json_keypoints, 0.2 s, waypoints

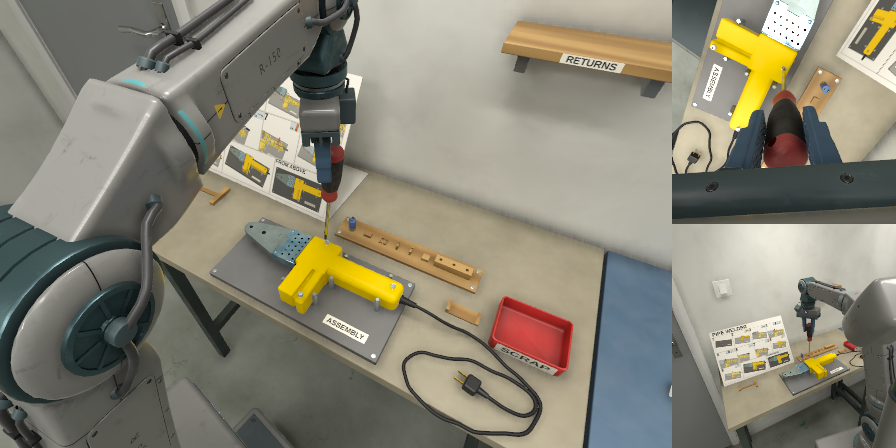R 489 111 229, -1 0 -100, 73 69 0, 32. Camera 192 -193 567, 49 46 -74, 67 -74 -3
{"arm": {"points": [490.0, 111.2, 349.2, 470.2, 93.4, 229.3, 508.2, 129.2, 229.1]}}

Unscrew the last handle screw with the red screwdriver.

{"arm": {"points": [487.5, 109.7, 349.0, 465.9, 106.0, 229.1, 508.0, 114.6, 228.9]}}
